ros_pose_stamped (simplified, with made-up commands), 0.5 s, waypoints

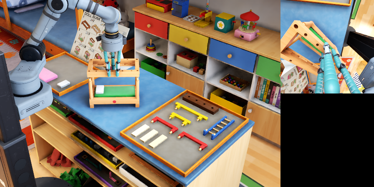R 448 -167 213, 0 0 -100, -70 -71 0, 31. Base. Camera -576 -1314 1106, 61 57 -55, 69 -73 1
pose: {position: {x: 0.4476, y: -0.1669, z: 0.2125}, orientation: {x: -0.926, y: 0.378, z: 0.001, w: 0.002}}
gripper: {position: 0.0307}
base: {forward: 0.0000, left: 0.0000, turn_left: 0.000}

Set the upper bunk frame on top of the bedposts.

pose: {position: {x: 0.4472, y: -0.1676, z: 0.2018}, orientation: {x: -0.926, y: 0.378, z: 0.000, w: 0.005}}
gripper: {position: 0.0204}
base: {forward: 0.0000, left: -0.0001, turn_left: 0.000}
